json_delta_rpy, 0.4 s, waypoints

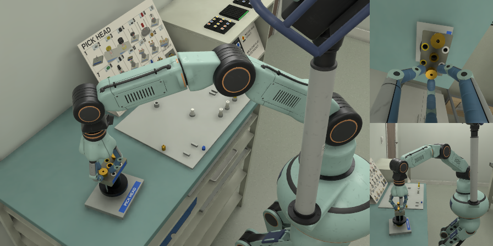R 358 535 160, 0 0 -100, -100 -1 0, 29, tips 0 -22 146, 19 11 147, -19 11 146. Base. Camera -285 889 1041, 49 -52 -70, -72 -69 1

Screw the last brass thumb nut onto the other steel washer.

{"arm": {"position": {"x": 0.0, "y": 0.1, "z": -0.2}, "rotation": {"roll": 0.1, "pitch": -0.4, "yaw": 38.2}, "thumb": {"thumb_x": 0.0, "thumb_y": -0.1, "thumb_z": 0.0}, "index": {"index_x": -0.1, "index_y": -0.1, "index_z": 0.0}, "middle": {"middle_x": 0.8, "middle_y": 0.2, "middle_z": -0.1}}, "base": {"forward": 0.1, "left": -0.2, "turn_left": 0.0}}
